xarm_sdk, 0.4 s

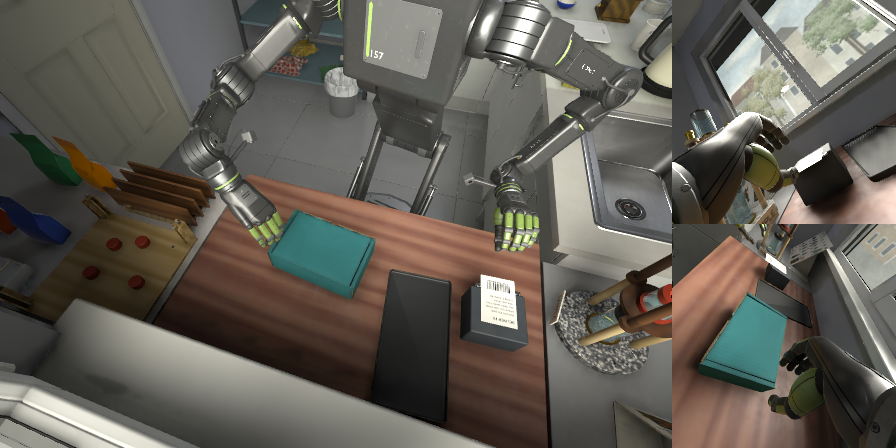R 516 -107 148, 1 0 -100, 10 99 0, 47, tips 15 16 124, 21 78 125, 4 78 125, -13 78 122, -27 81 109. L 269 394 120, 85 24 -48, -46 -12 -88, 37, tips 15 -21 124, 21 -73 125, 4 -73 125, -12 -74 122, -28 -76 109. Base. Camera 782 245 770, -48 -29 -83, -50 86 -1
right.set_servo_cartesian([516.3, -107.4, 147.8, 179.7, 0.8, 174.0])
right.set_gripper_position(415)
right.move_thumb(14.5, 15.8, 124.1)
right.move_index(20.8, 77.5, 125.2)
right.move_middle(4.0, 77.9, 125.1)
right.move_ring(-12.7, 78.3, 121.8)
right.move_little(-27.2, 80.5, 109.4)
left.set_servo_cartesian([268.9, 393.7, 119.8, -118.7, 0.3, -74.6])
left.set_gripper_position(329)
left.move_thumb(14.9, -20.7, 124.5)
left.move_index(20.8, -73.2, 125.3)
left.move_middle(4.0, -72.7, 125.1)
left.move_ring(-12.1, -74.0, 121.9)
left.move_little(-27.7, -76.0, 108.9)
base.move(0.0, 0.0, 0.0)

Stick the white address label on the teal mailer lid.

right.set_servo_cartesian([517.0, -107.6, 147.9, 179.7, 0.8, 174.0])
right.set_gripper_position(417)
right.move_thumb(14.6, 15.5, 124.2)
right.move_index(20.8, 77.7, 125.2)
right.move_middle(4.0, 78.0, 125.1)
right.move_ring(-12.7, 78.1, 121.7)
right.move_little(-27.2, 80.3, 109.5)
left.set_servo_cartesian([275.6, 395.2, 110.9, -118.7, 0.3, -74.6])
left.set_gripper_position(255)
left.move_thumb(14.9, -25.7, 124.4)
left.move_index(20.8, -63.2, 125.3)
left.move_middle(4.0, -67.7, 125.1)
left.move_ring(-12.1, -68.0, 121.9)
left.move_little(-27.7, -70.0, 108.9)
